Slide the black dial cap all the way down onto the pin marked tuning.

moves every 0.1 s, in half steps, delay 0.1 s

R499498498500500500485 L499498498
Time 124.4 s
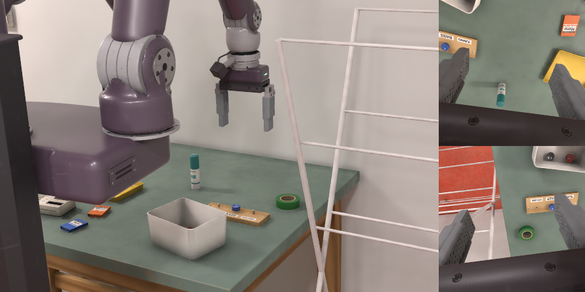C519 R509617618500600499411500546094e486506579 L453625662500600500411500545094e420516627

R493504500502502499500
R488514503503508498471
R475534509503510498500
R461552514503512498485
R451566520505512497500
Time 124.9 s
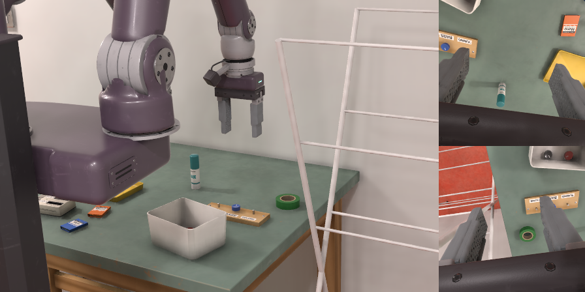C519 R506622619501600501414500550050e486508581 L453625662500600500411500545094e420516627

R445576522505510497492
R442582521505510497500
R445582522508512497500
R448584520508512497500
R453586517506510498500
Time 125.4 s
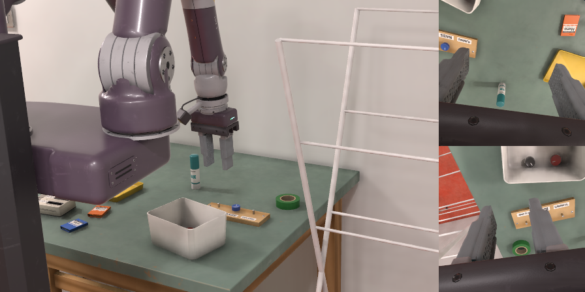C519 R492643625504600504420501560040e481520593 L453625662500600500411500545094e420516627

R459582515506510498500
R467574512506512498500
R478554507508512497500
R488536503508510497500
R494518502505508497500
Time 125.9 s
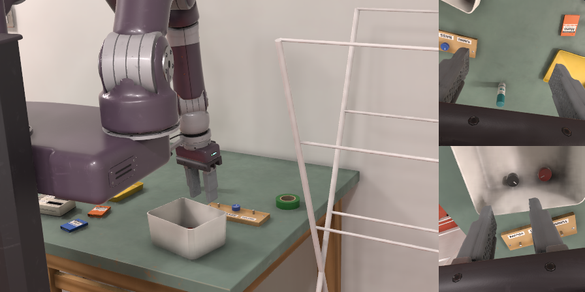C519 R485662629508599508426500568040e475538600 L453625662500600500411500545094e420516627

R497506499
hold
hold
hold
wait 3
R499510498
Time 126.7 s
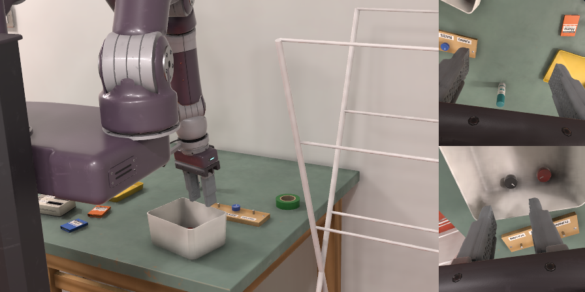C519 R484663629509599509428500569040e474541598 L453625662500600500411500545094e420516627

R502526499
R502550499
R502564499
R501566497
R499560498
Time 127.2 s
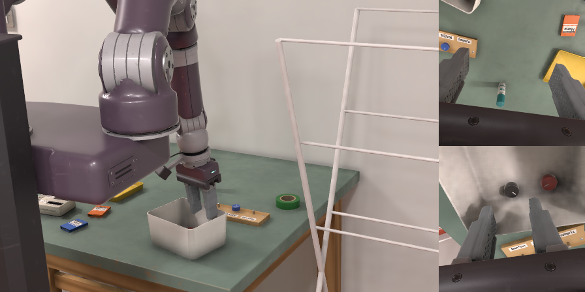C519 R485673629509599508428500569040e474550600 L453625662500600500411500545094e420516627

R499548498
R499538498
R499526498
R499516498
R499506498
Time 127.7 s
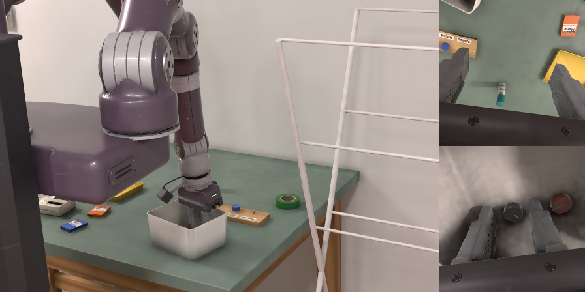C519 R485685629509599509428500569040e475562601 L453625662500600500411500545094e420516627

hold
hold
R499498498500500500460
hold
hold
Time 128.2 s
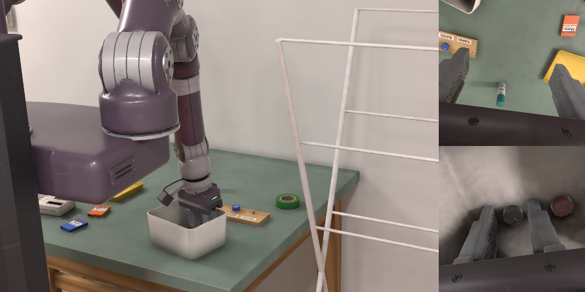C519 R485686629509599509428500569022e475563601 L453625662500600500411500545094e420516627

hold
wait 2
R497486499
R496468498
R493442497
R492422496
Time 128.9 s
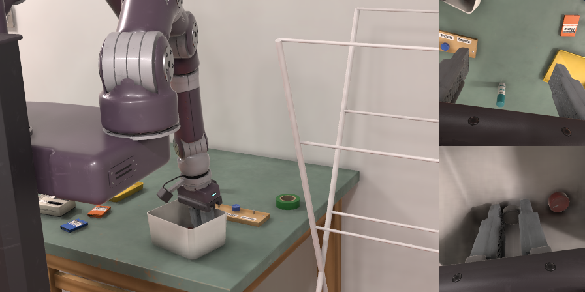C519 R484683629509599509428500569021e474560600 L453625662500600500411500545094e420516627

R491404501
R495402511
R505428544498496501500
R515462581498492501500
R523490600498492501500
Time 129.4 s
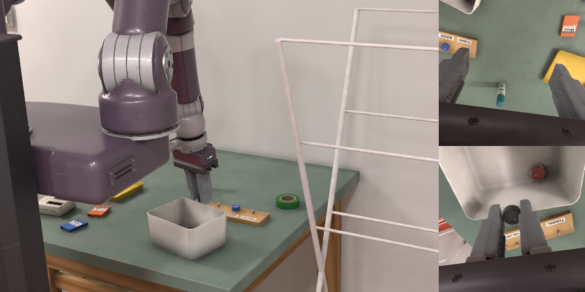C519 R484662633509599510427500569021e473541600 L453625661500600500411500545094e420516627

R526504608502490499500
R525520603502490499500
R521530597502490499500
R517538580504490499500
R513542563504488499500
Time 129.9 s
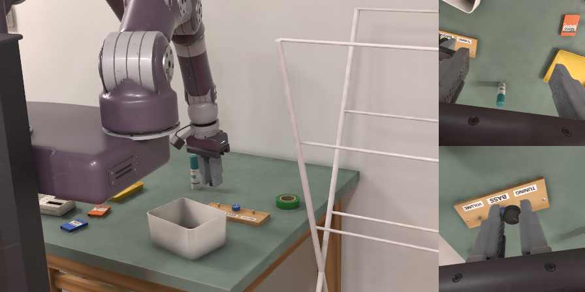C519 R490665660507599508422501562021e477554611 L453625662500600500411500545094e420516627

R509536542503488498500
R504522524503490498500
R501510509
hold
hold
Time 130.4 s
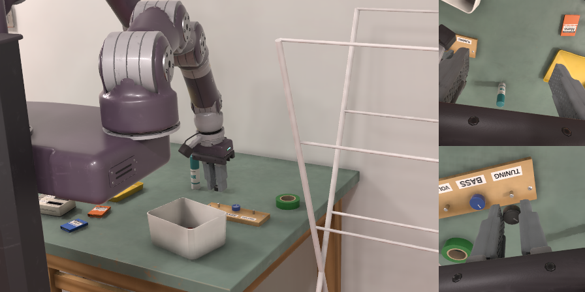C519 R492673670507599510416500555021e478569613 L453625662500600500411500545094e420516627

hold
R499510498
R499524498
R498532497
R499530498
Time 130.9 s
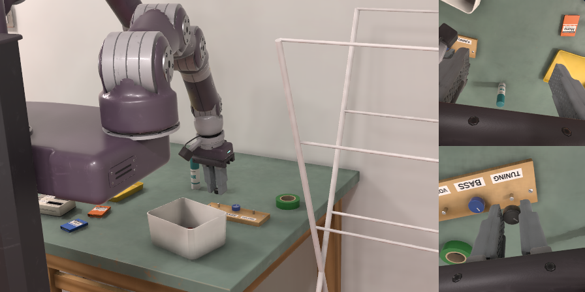C519 R492675670507599510417500555021e477572613 L453625662500600500411500545094e420516627

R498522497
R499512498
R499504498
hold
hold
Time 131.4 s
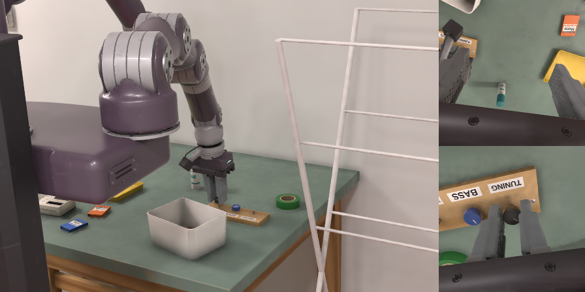C519 R492681670507599511416500555021e477578613 L453625662500600500411500545094e420516627

R501500497492500506500
R499500496483500511500
R499498496487500509500
hold
hold
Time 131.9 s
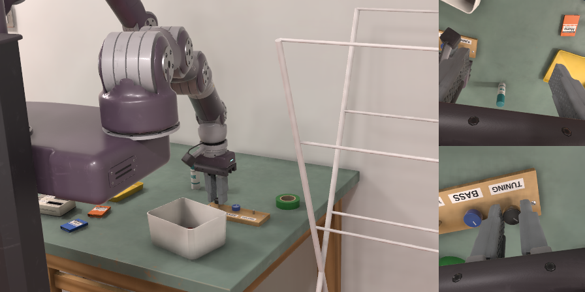C519 R492681670502600503417500555021e478584613 L453625662500600500411500545094e420516627

R499496498
hold
hold
R499502498
R499506498
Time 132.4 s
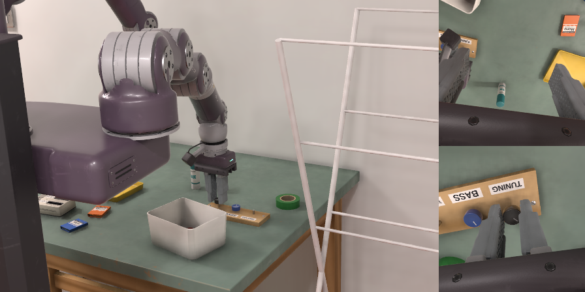C519 R492681670502600503417500555021e478584613 L453625662500600500411500545094e420516627

R499508496
R498510494
R498508494
hold
R498506494
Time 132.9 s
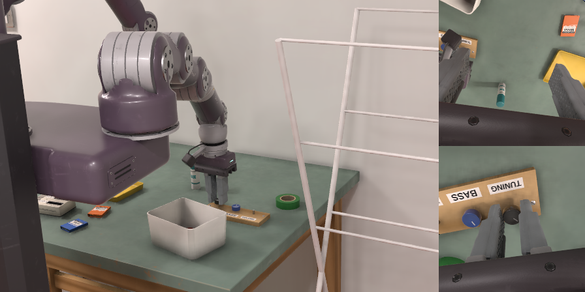C519 R492682671502600503416500555021e478586612 L453625661500600500411500545094e420516627

R498504494
hold
hold
hold
R499494496
R498492494
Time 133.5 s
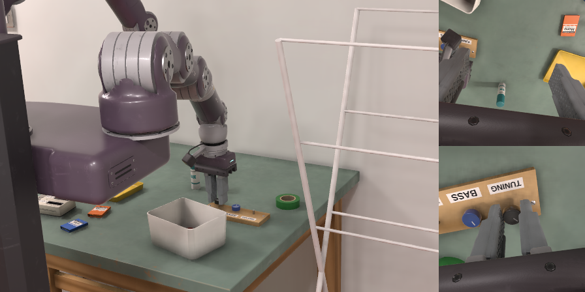C519 R492682671502600503416500555021e478586612 L453625662500600500411500545094e420516627

hold
hold
hold
hold
hold
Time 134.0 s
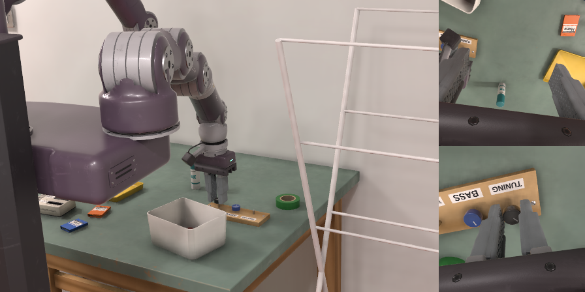C519 R492681670502600503417500555021e478584613 L453625662500600500411500545094e420516627

hold
hold
R499496496
hold
hold
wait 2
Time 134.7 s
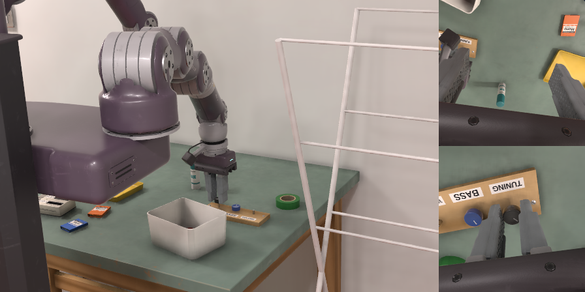C519 R492681670502600503417500555021e479584613 L453625662500600500411500545094e420516627

R498498497500498500500
hold
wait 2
R499500498
R501504497
R501508497
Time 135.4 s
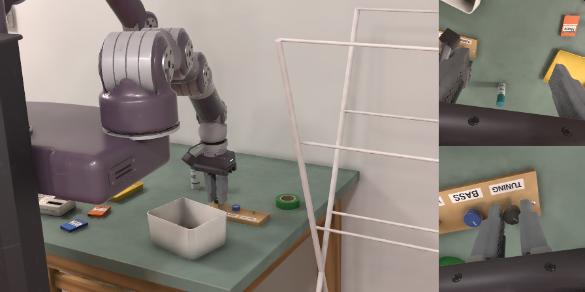C519 R492681670502600502416500554021e478584613 L453625662500600500411500545094e420516627

R501508497
R498510497
R498508497
R498506497
R498506497
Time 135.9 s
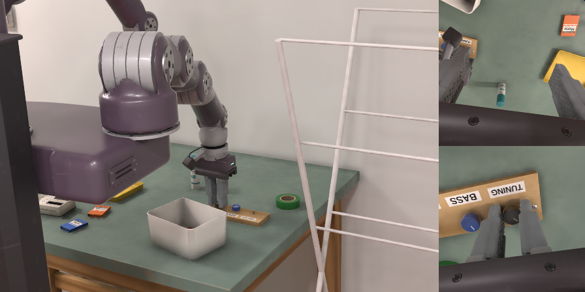C519 R492684670502600503416500554021e478588612 L453625662500600500411500545094e420516627

hold
R499504496
hold
hold
hold
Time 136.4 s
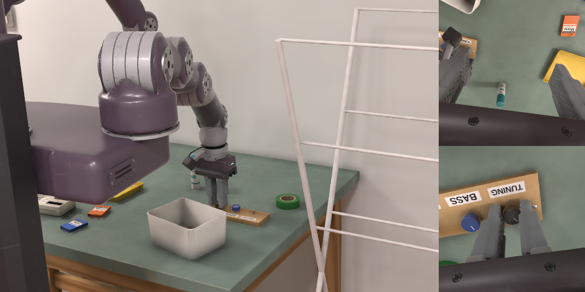C519 R492684670502600503416500554021e478589611 L453625662500600500411500545094e420516627

R499498498500500500513
hold
hold
hold
R499494496
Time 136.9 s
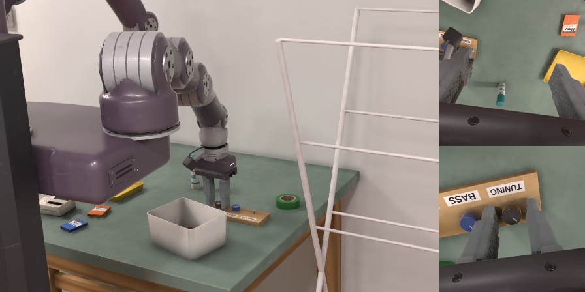C519 R492684671502600502416500554034e478589612 L453625662500600500411500545094e420516627

R499488496
R499478496
R499456496e504430517
R498434494
R498422494
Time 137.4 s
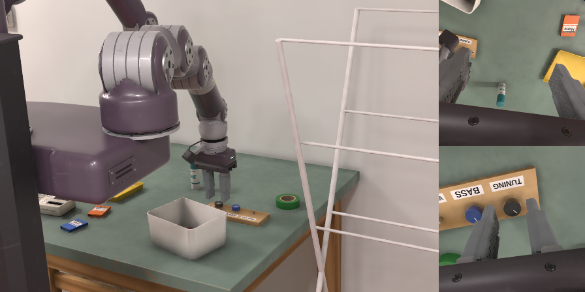C519 R492680670502600503416500554034e479581614 L453625662500600500411500545094e420516627

R498424497
R499440498
R499464496
R499482496
hold
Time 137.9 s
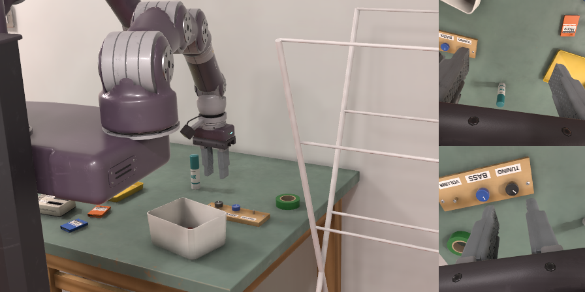C519 R492663670502600503416500554034e479563615 L453625662500600500411500545094e420516627

hold
hold
hold
hold
hold
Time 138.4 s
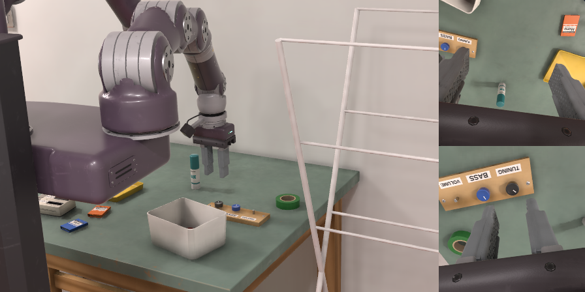C519 R492663670502600503416500554034e479562615 L453625662500600500411500545094e420516627

hold
hold
hold
hold
hold
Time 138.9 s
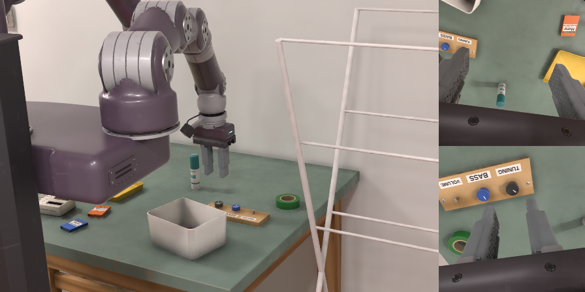C519 R492663670502600503416500554034e479562615 L453625662500600500411500545094e420516627

done
